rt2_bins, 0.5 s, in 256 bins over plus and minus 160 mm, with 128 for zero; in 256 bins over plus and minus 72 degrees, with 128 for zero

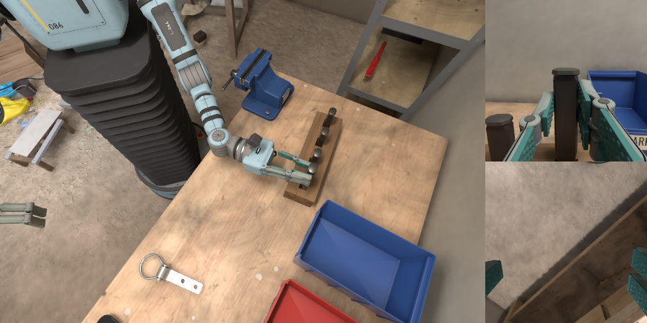R 553 -212 106, 0 0 -100, 0 100 0, 120. L 604 487 132, 62 78 9, 78 -62 -1, 24. Camera 793 313 662, -43 6 -90, 23 97 -5

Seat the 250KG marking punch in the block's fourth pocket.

0 128 128 128 128 128 128 0 127 126 109 128 128 128 218
